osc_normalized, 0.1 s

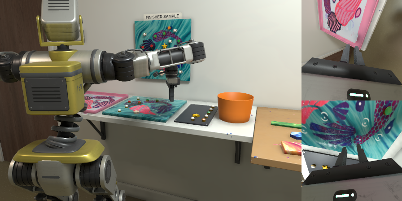R 453 -393 62, 1 0 -100, 99 14 1, 30. L 445 282 131, 54 -20 -82, -77 28 -57, 14. Base. Camera -869 -394 416, 96 8 -27, 8 -100 -2

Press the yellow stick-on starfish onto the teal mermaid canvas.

[-0.114, -0.093, -0.003, 0.003, 0.004, 0.043, 0.45, 0.000, 0.000, 0.000, 0.000, 0.000, 0.000, 0.74, 0.000, 0.000, 0.000]
